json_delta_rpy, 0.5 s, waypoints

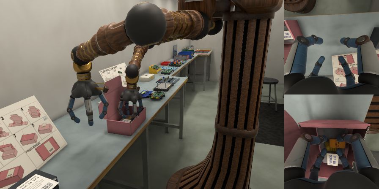R 484 184 850, 11 1 -99, -76 64 -8, 52, tips 0 -35 179, 36 0 179, 0 36 179, -36 0 179. L 487 542 985, -1 0 -100, -71 70 0, 84, tips 0 52 179, 52 0 179, 0 -52 179, -52 0 179. Base. Camera -125 1203 1362, 43 -85 -31, -90 -44 -4

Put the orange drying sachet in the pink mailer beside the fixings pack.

{"right": {"position": {"x": -0.2, "y": -0.1, "z": -0.8}, "rotation": {"roll": -0.1, "pitch": -0.1, "yaw": 0.0}, "grip": 0.39, "thumb": {"thumb_x": 0.0, "thumb_y": -12.1, "thumb_z": 0.1}, "index": {"index_x": 12.7, "index_y": 6.6, "index_z": -2.3}, "middle": {"middle_x": 6.5, "middle_y": 13.1, "middle_z": -2.5}, "ring": {"ring_x": -11.0, "ring_y": 0.0, "ring_z": 0.0}}, "left": {"position": {"x": 0.0, "y": -0.1, "z": 0.0}, "thumb": {"thumb_x": 0.0, "thumb_y": 0.0, "thumb_z": 0.1}, "index": {"index_x": -0.2, "index_y": 0.0, "index_z": 0.3}, "middle": {"middle_x": 0.0, "middle_y": -0.4, "middle_z": 0.1}, "ring": {"ring_x": -0.1, "ring_y": 0.0, "ring_z": 0.1}}}
